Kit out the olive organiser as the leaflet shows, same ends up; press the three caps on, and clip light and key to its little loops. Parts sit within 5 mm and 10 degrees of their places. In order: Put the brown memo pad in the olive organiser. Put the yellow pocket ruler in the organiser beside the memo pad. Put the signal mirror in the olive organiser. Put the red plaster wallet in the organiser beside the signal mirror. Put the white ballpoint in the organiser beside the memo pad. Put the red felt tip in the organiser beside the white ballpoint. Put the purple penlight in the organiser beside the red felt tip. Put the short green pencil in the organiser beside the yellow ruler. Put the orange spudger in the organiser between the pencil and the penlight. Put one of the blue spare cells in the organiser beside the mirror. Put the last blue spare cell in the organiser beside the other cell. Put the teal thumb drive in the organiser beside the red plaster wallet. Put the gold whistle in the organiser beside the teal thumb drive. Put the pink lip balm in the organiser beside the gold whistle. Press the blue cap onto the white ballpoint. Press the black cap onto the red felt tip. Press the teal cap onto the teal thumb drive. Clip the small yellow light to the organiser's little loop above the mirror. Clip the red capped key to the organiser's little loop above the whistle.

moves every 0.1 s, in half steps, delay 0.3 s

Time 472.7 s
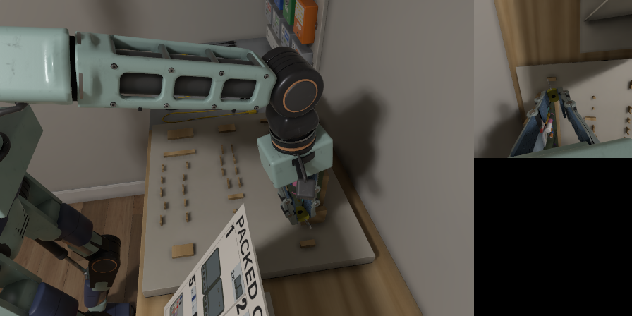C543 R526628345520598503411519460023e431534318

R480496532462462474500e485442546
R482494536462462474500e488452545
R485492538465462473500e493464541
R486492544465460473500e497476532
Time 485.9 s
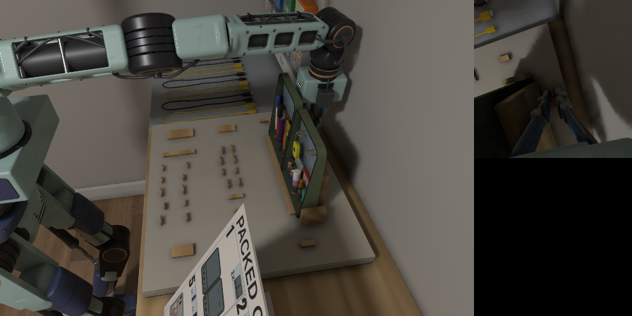C543 R544646418494600506599505512012e465568385

R496506499
hold
hold
hold
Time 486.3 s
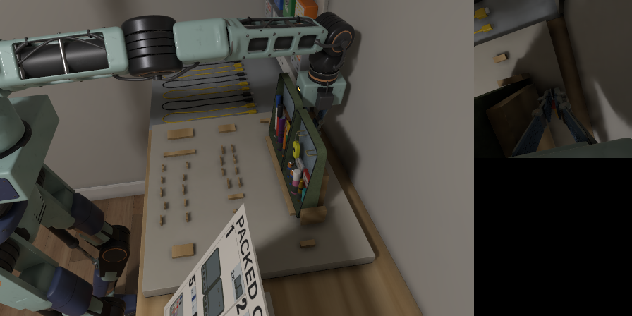C543 R544647418495600506599504512001e465567384

hold
hold
hold
hold
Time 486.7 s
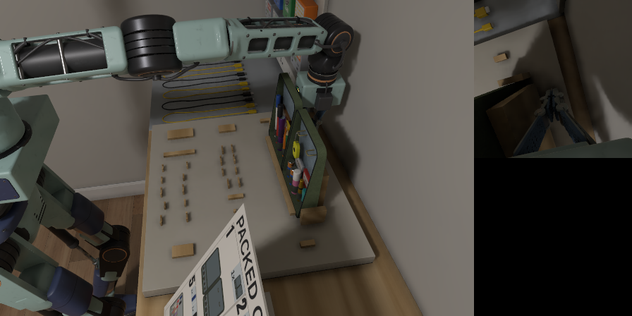C543 R544647418495600506599505512001e465567384

R499484502
R500464500
R505444496501500498500
R509432494
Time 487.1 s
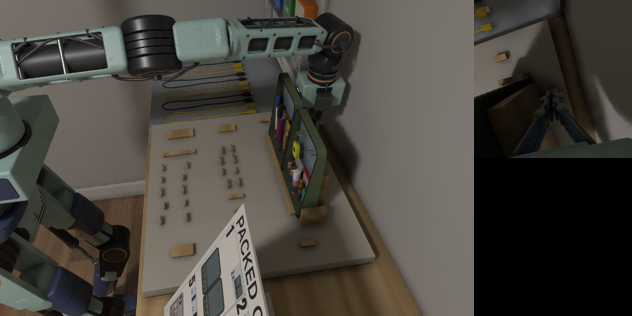C543 R544647418495600506599505512001e465567384

R511420491501500496500e495468497
R510412490502498494500e493458483
R504404483503496492500e489444470
R498400482501496491500e483436461
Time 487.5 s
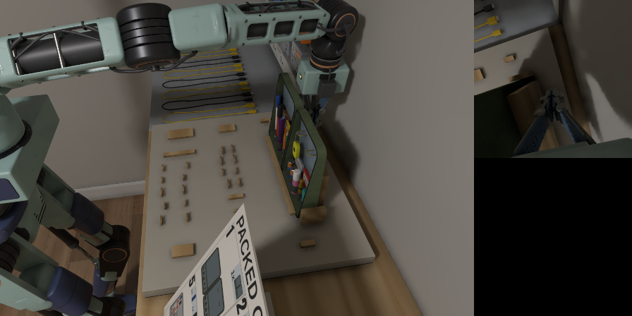C543 R545636417495600507599504512001e465563385

R489402478501498491500
R480406473502498490500
R466412469502498490500
R450424467503500492500
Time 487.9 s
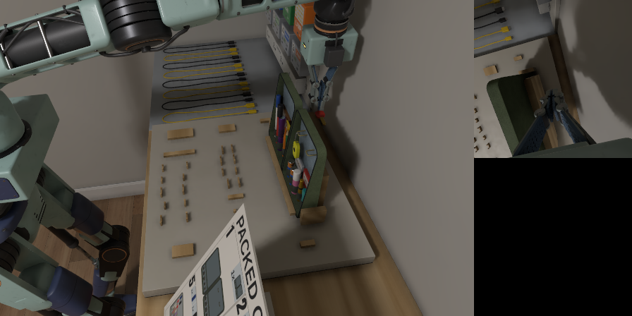C543 R546616414501600508599498515001e463551379

R435448464503502495500
R423474463502504497500e435438415
R417508461502506501500e439456423
R420538461501508506500e448470439
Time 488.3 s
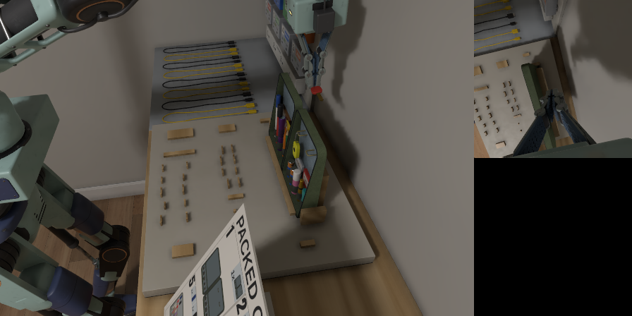C543 R538597408509599509598489515001e453533363

R435564467501510508500e466488454
R449582472500510510500e485504465
R465592473498510510500e503520478
R480596476498510510500e518532485
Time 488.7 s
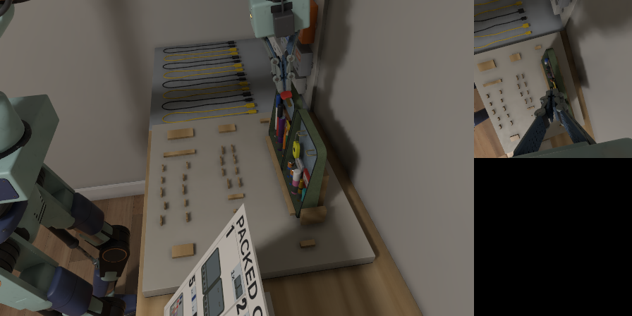C543 R521597399511599510599488511001e439521346

R491600481499508509500e526540491
R499600484499506509500e532548496
R505590489498504506500e532546500
R507576493498504503500e526540501
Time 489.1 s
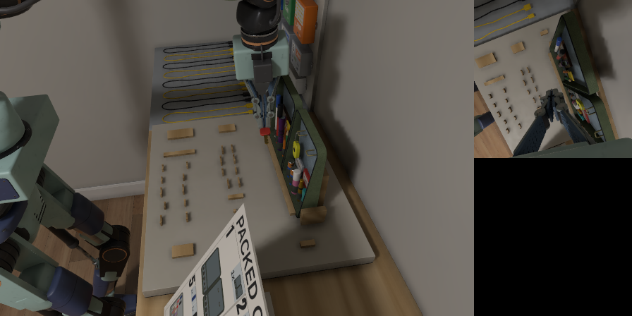C543 R513617393505600508600495503001e439525341

R506556495
R502536497500502500500
R500516500
R500506500
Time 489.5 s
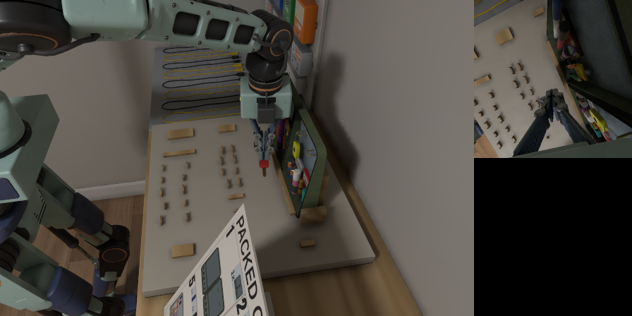C543 R513636391500600507600500499001e446535340

hold
hold
hold
R497510500
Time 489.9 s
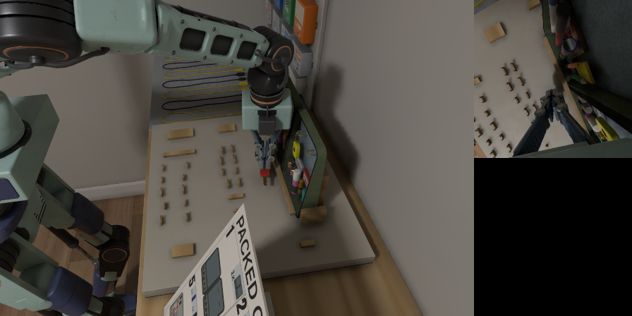C543 R514641391500600507600500498001e447537341

R497520500500498500500
R499522502
R500518500
R500516500
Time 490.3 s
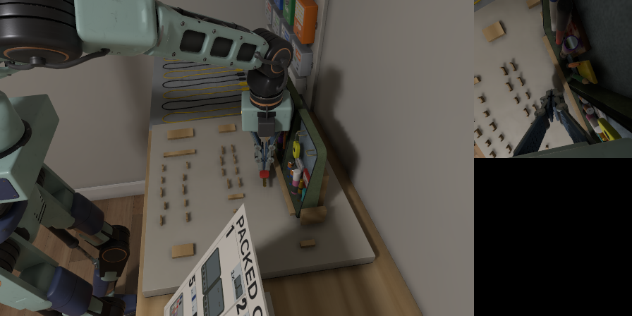C543 R513643390500600507600501498001e447537341

R500514500
hold
R500502500498500499510
hold
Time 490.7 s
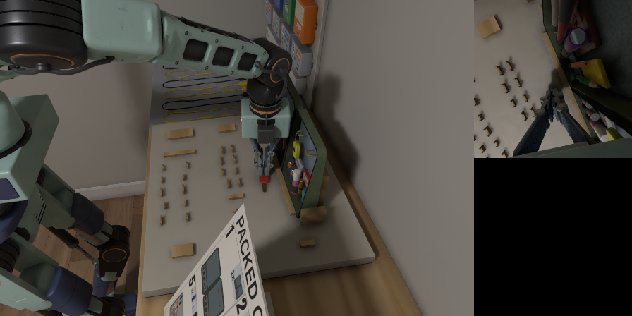C543 R513647391500600507600500499001e448539341

hold
hold
hold
hold
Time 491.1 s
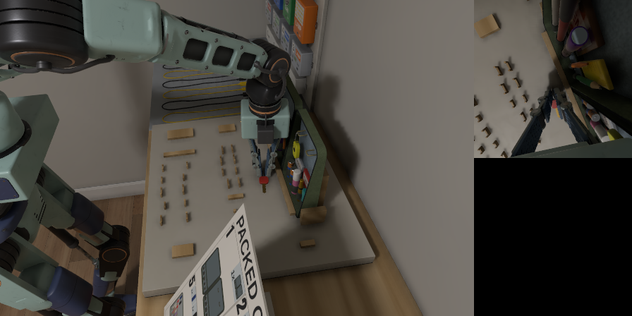C543 R513647391500600506600500499014e449539341

R500488500
R498472499502500501506e490490493
R496468492e485488487
R493474483500500500516e484488484
R496482478e488490486
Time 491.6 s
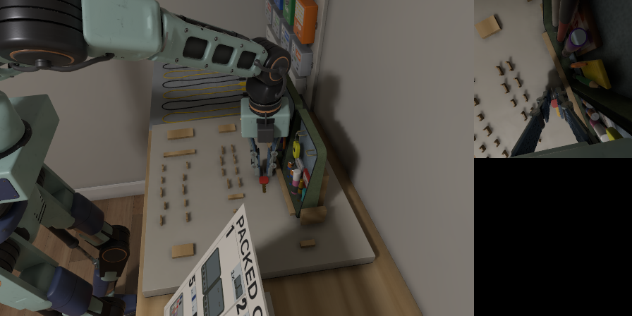C543 R513644391500600507600500499020e448538341

R500486478
R504490481497500500500
R506494485
R504498491
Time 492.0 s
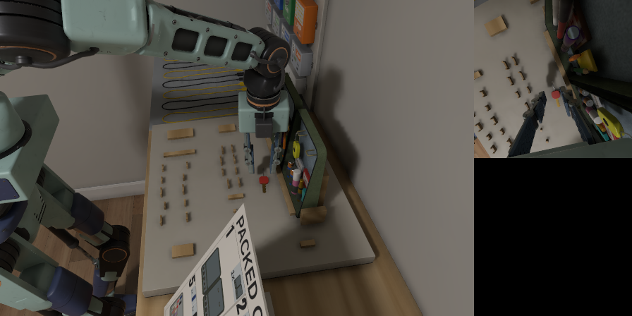C543 R512640387500600507600500499035e445536338

R502502497
hold
hold
hold
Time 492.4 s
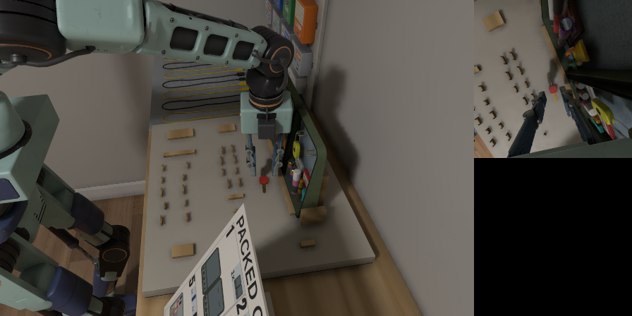C543 R513639384500600506600500499036e445535338

R500512500
R500522500
R500526500498500499500
R500524497
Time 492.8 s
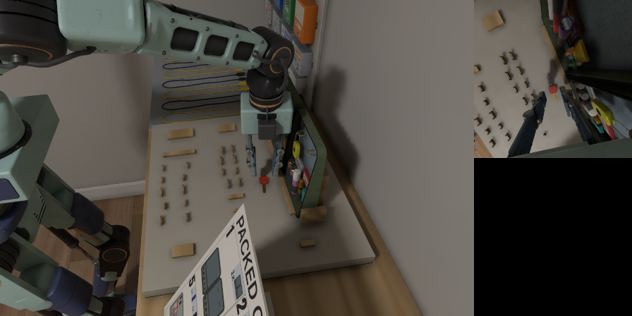C543 R513640384500600505600500499036e445536338

R500522500
R500522500
R500514500
hold
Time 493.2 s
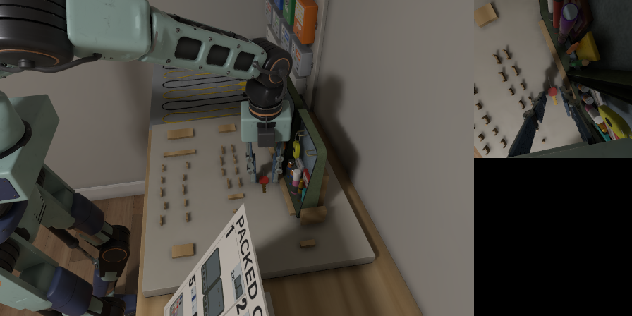C543 R513645384500600505600500499035e446537338

hold
R500504500501500498480
hold
hold
R503504500500500500500
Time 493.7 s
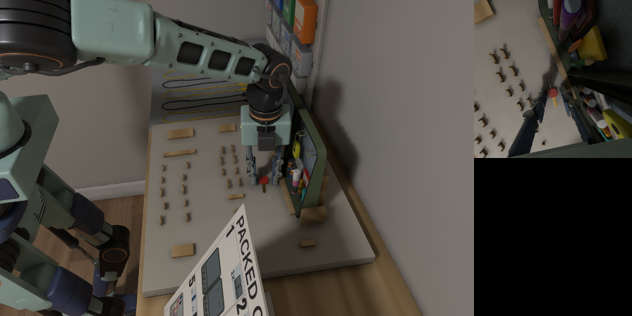C543 R513647384500600505600500499035e447538339

hold
hold
hold
hold
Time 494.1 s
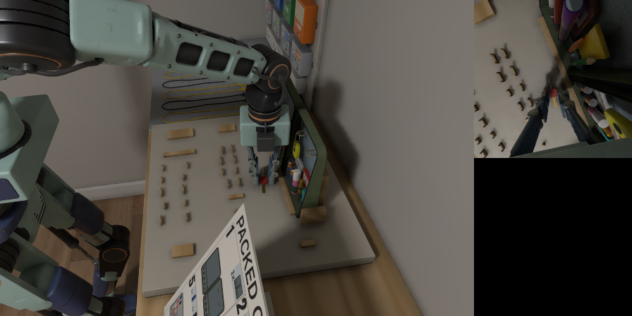C543 R513647384500600505600500499021e447538339

R503488500503500500500e492500490
R503470500507504497500e484492481
R495458494515516493500e464476465
R491456489524530487500e445468447
R491458481530538482500e427464437
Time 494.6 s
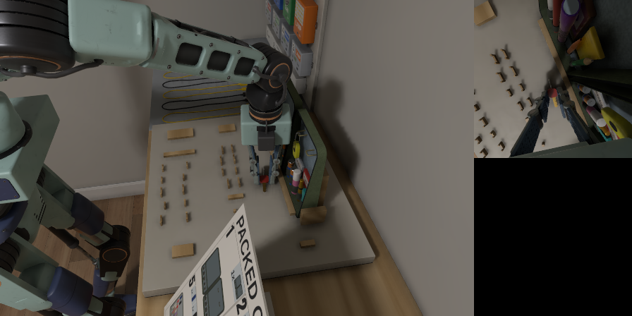C543 R513645384501600506600499499021e446538338

R492462477530542477500e416464439
R494468477531540473500
R499474477531538470500
R503480478532536469500
